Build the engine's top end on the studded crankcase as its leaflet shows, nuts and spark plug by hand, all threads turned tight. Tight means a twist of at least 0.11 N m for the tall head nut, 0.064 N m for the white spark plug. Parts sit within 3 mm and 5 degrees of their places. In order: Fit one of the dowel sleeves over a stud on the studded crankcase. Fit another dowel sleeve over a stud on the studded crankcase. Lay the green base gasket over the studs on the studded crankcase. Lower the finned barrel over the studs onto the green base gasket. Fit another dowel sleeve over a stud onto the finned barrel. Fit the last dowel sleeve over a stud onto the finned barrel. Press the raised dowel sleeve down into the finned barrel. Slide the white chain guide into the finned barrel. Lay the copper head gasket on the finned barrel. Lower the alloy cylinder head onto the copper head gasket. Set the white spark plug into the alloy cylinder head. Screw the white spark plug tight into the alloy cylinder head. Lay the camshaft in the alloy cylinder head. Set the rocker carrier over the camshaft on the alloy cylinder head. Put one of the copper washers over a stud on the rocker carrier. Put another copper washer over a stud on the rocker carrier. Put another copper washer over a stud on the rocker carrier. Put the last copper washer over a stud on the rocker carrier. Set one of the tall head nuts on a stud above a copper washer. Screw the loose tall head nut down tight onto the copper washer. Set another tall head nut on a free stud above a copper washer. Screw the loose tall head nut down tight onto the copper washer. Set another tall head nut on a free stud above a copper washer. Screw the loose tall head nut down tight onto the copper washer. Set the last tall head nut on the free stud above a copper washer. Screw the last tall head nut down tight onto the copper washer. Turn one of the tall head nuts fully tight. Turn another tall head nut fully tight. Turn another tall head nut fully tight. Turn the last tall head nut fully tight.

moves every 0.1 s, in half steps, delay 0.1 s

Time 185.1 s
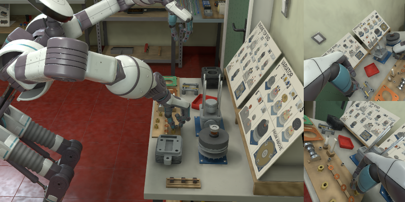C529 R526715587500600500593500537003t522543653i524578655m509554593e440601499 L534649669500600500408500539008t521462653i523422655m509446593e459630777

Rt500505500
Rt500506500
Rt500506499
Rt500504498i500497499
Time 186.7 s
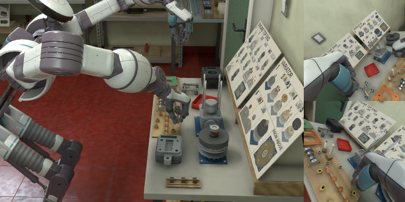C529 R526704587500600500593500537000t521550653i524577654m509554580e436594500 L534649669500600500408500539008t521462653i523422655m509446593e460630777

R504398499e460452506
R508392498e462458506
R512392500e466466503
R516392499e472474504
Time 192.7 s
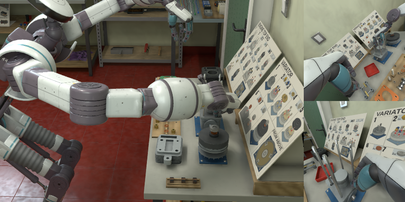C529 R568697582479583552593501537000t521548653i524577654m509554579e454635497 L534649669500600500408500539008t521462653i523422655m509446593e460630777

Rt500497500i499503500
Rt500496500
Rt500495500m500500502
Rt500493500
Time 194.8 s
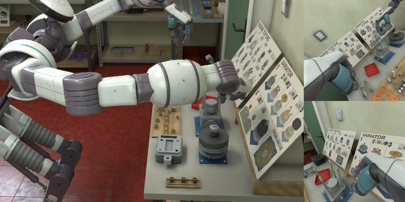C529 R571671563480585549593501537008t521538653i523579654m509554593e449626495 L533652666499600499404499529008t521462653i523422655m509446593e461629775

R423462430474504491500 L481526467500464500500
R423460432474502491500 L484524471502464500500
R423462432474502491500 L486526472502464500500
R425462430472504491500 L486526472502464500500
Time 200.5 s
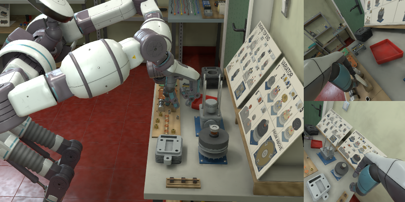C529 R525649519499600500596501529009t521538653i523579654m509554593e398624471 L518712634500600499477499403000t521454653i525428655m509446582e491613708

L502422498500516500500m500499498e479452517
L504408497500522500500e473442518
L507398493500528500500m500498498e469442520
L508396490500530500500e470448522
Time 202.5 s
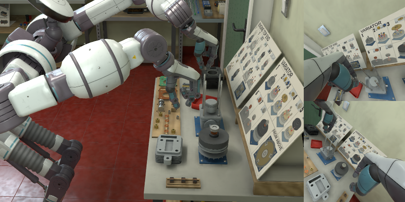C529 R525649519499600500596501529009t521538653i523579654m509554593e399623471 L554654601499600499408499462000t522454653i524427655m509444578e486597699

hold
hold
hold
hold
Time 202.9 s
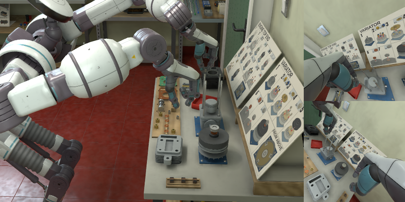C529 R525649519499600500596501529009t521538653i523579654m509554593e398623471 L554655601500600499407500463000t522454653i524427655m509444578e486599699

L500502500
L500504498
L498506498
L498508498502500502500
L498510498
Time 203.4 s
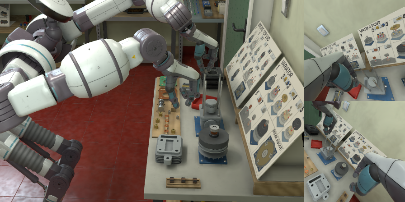C529 R525649519499600500596501529009t521538653i523579654m509554593e399623471 L554656601500600499407500462000t522454653i524427655m509444578e486599699

L500510498
L500510500
L500510500
L500512500
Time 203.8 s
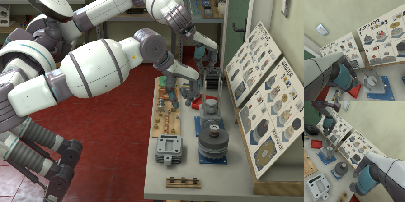C529 R525649519499600500596501529009t521538653i523579654m509554593e398623471 L554659600499600500407499463000t522454653i524427655m509444578e487600699

L500512500
L500510500
hold
L500502500
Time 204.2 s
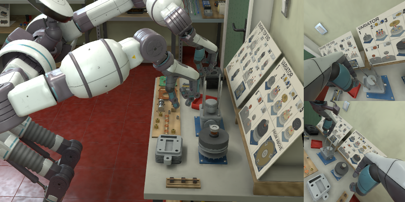C529 R525649519499600500596501529009t521538653i523579654m509554593e398623471 L554661600499600500407499463000t522454653i524427655m509444578e487601699

hold
hold
L500510502487498495500e499504527
L499520506473498489500e500516561
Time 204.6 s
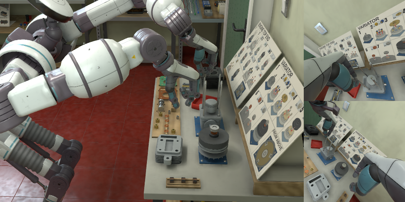C529 R525649519499600500596501529009t521538653i523579654m509554593e398623471 L554661600499600500407499462000t522454653i524427655m509444578e488601699

L498524511467500486500e503528573
L498526509467500486500e502532571
L499528506467500486500
L499530506467500486500
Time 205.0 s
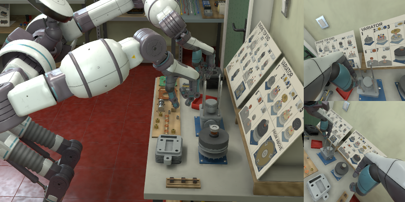C529 R525648519499600500596500529009t521538653i523579654m509554593e398623471 L554666601510596475408500462000t522454653i524428655m509444578e488608716

L498534509467500488500
L499536506469500488500
L499538504473500489500e499546547
L499544504478500492500e499540537
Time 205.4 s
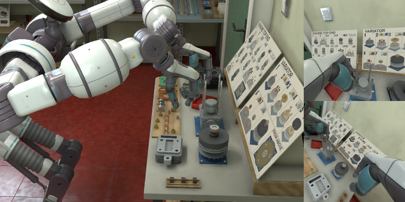C529 R525649519499600500596500529009t521538653i523579654m509554593e398623471 L553672601518588456408499462000t522454653i524428655m509444578e488616726

L500556502487500495500t500493498i501507498e504540520
L502570500e509544506
L502578500e512546500
L502576500e510542498
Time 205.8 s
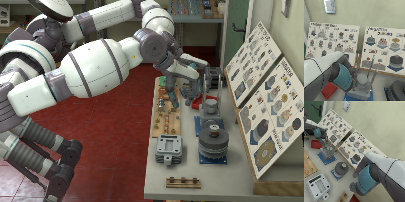C529 R525648519499600500596500529009t521538653i523579654m509554593e398623471 L553685601521582448408499462000t522454653i524428655m509444578e489627730

L500566502e508538498
L500548500e505524497
L502526500
hold
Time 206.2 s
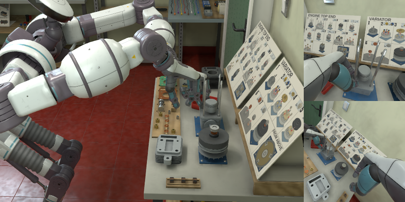C529 R525648519499600500596500529009t521538653i523579654m509554593e398623471 L553697601521582447408499462000t522455653i524428655m509444578e491632730

hold
hold
Lt501494498i501505498
Lt500498500i500502500
Lt500501500i500499500
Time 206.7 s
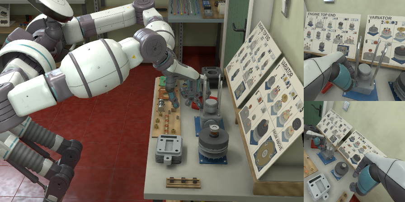C529 R525649519499600500596501529009t521538653i523579654m509554593e398623471 L553698601521582448408499462000t521455653i524428655m509444578e491633730

L500500500
Li500499500
Lt500501500i500499500
Lt500503500i499497500
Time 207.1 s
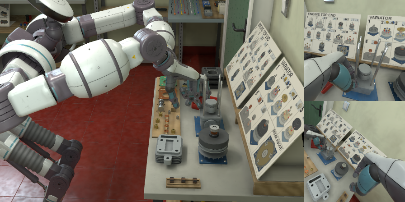C529 R525649519499600500596501529009t521538653i523579654m509554593e399623471 L553698601521582448408499462001t521457654i524427655m509444578e491633730

Lt500507500i499495500m500502503
Lt500505500m500500505
Lm500503507
Lm500501509
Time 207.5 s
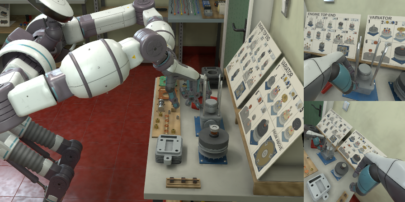C529 R525649519499600500596501529009t521538653i523579654m509554593e399623471 L553698601521582448408499462008t521462654i523423655m509445581e491633730

Lm500499506
L498496502m500499505
L496482511
L490464522m500500503
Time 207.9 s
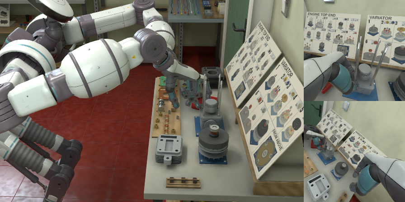C529 R525649519499600500596501529009t521538653i523579654m509554593e398623471 L553698602521582448408499462009t521463654i523422655m509445589e491633730

L484446534e481470537
L482434540m500500502e474458542
L482428544e471460547
L482432544e470466545
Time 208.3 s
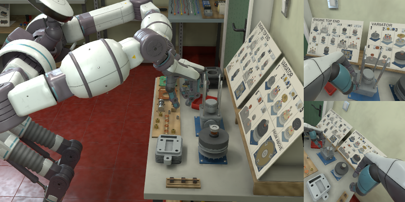C529 R525649519499600500596501529009t521538653i523579654m509554593e399624471 L550685609522582447408500462009t521463654i523422655m509446593e485625740

L485438538e473470538
L488454529e479476527
L493474516
hold
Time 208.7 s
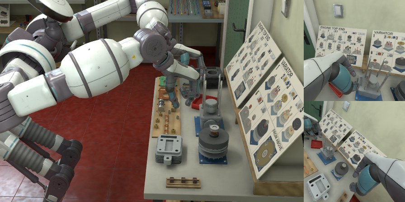C529 R525648519499600500596500529009t521538653i523579654m509554593e398623471 L547674616522582447408500462009t521463654i523422655m509446593e481621746

hold
hold
L495494524502502502500i500499500
L486488550502504502500t500504500i499496500
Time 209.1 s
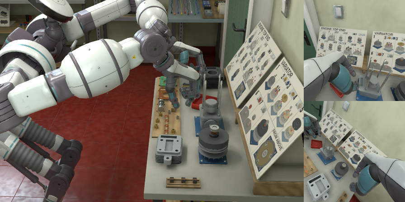C529 R525649519499600500596501529009t521538653i523579654m509554593e398623471 L547673617521582448408499462009t521463654i523422655m509446593e481620746

L478484574504506501500t500508500i499492500e456494566
L475484587506510501500t501510500i499490500e446494574
L474484593509512502500t501511500i499489500e437498582
L475488597511512502500t500511500i499489500e434502579
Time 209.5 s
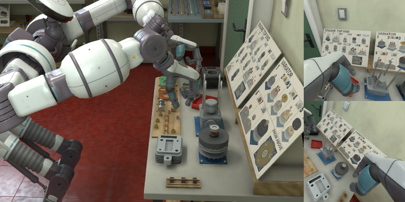C529 R525649519499600500596500529009t521538653i523579654m509554593e399624471 L543670631519584449406500466019t521470654i522414655m509446593e472619760

L473492597511512502500t500511500i499489500e429508582
L471496598511514504500t500512500i500489500e426512578
L473500597511514504500t500512500i500489500e427520572
L473504597511512504500e424520568
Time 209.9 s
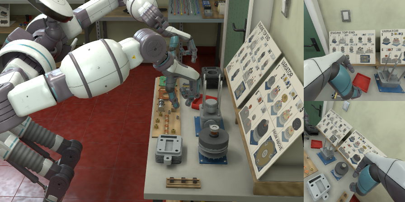C529 R525649519499600500596500529009t521538653i523579654m509554593e398624471 L536669655512589455403502476043t521485654i522399655m509446593e453622781

L473510597511512504500e423526565
L474514595511514502500e427548562
L474524593511514502500e428556557
L476532593509512504500e425546552
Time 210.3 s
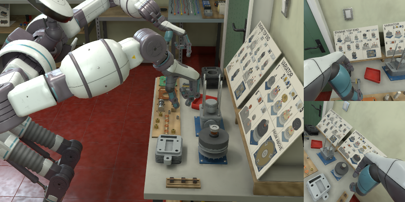C529 R525649518499600500596500529009t521538653i523579654m509554593e398624471 L531670674508592461401502485052t521491654i521393655m509446593e441628791

L477542586509512504500e427536543
L477554580511512504500
L479566569511512502500
L483578558511512502500
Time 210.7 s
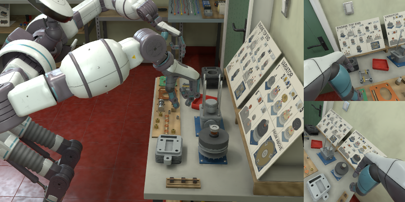C529 R525649519499600500596500529009t521538653i523579654m509554593e398624471 L525681695503595468400501495052t521491654i521393655m509446593e422640802

L488586543511512502500
L493586528509510502500
L497576515506508501500e495512505
L497558507
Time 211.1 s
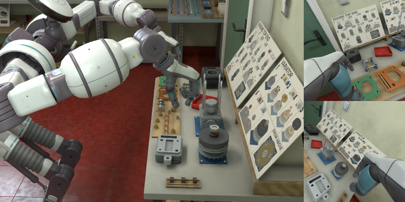C529 R525649519499600500596500529009t521538653i523579654m509554593e398624471 L522697703499597474400500503052t521491654i521393655m509446593e418644804

L498530502502502500500
hold
hold
hold
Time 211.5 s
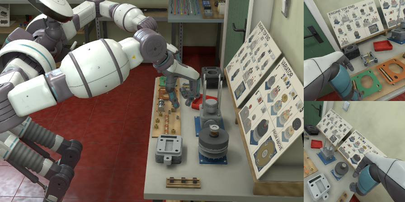C529 R525649519499600500596501529009t521538653i523579654m509554593e398623471 L522705704499597476400500505052t521491654i521393655m509446593e417645804

L500520500
L500538502
L500544502498498500500
L500534502
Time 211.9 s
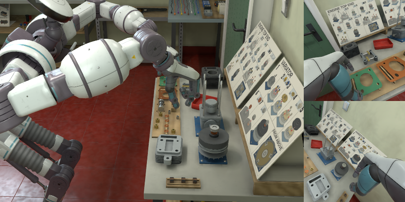C529 R525649519499600500596501529009t521538653i523579654m509554593e398623471 L522710704498597476400500505052t521491654i521393655m509446593e418646804

L498520500500500500500
hold
hold
hold
Lt500500499
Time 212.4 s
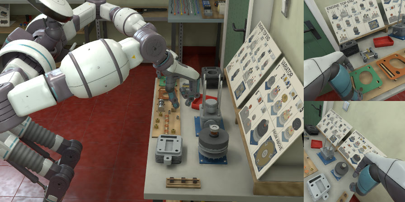C529 R525649519499600500596501529009t521538653i523579654m509554593e398623471 L521714705498597475400499505052t522491654i521393655m509446593e418648804

Lt500499499i500499499
Lt500496500i500502500
Lt500494501i500504500
Lt500494500i500505500
Li500499500
Lt499496500
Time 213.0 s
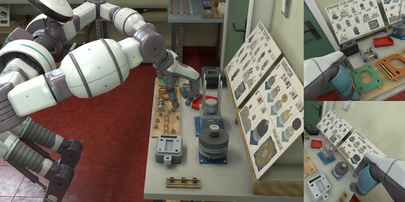C529 R525649519499600500596501529009t521538653i523579654m509554593e398623471 L521714705498597475400499505047t522488653i521396655m509446593e418648804

Lt499496500
Lt499496500
Lt500496500
Lt500496500i500499500
Lt500496500
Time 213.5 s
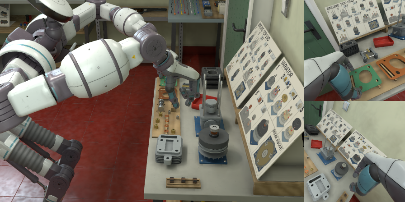C529 R525649519499600500596501529009t521538653i523579654m509554593e398623471 L521714705498597475400499505042t522481653i521393655m509446593e418648804

hold
Lt500497500i500499500
hold
Lt499497500
Li500499500
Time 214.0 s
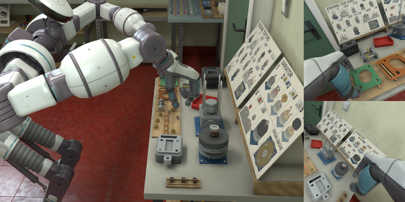C529 R525649519499600500596501529009t521538653i523579654m509554593e398623471 L521714705498597475400499505041t522479653i521392655m509446593e418648804

hold
Lt500497500
Li500499500
hold
Lt500498500
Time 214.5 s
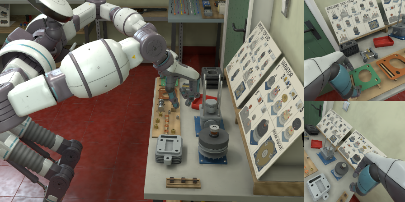C529 R525649519499600500596501529009t521538653i523579654m509554593e398623471 L521714705498597475400500505039t522477653i521390655m509446593e418648804

Lt500498500
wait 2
Lt499498500
Lt499500500i500502500
Lt500496499i501507500m500500497
Lt501491498i501511500m500501496
Lt501490498i501511500m500501496
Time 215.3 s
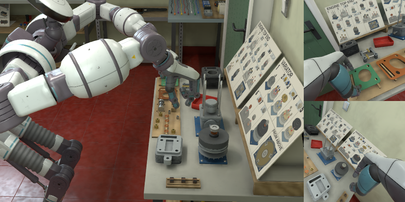C529 R525649519499600500596501529009t521538653i523579654m509554593e398623471 L521714705499597475400500505037t522476653i521391655m509446592e418648804

Lm500500496
Lm500500496
Lm500500496
Lm500500496
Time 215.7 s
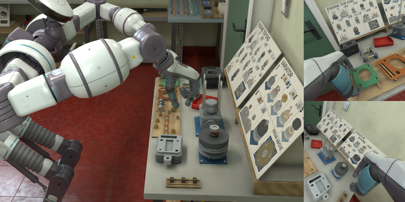C529 R525649519499600500596501529009t521538653i523579654m509554593e398623471 L521714705499597475400500505034t522474653i522393655m509446586e418648804

L502500500
L500492500t500492499m500500496
L500480500
L500468500
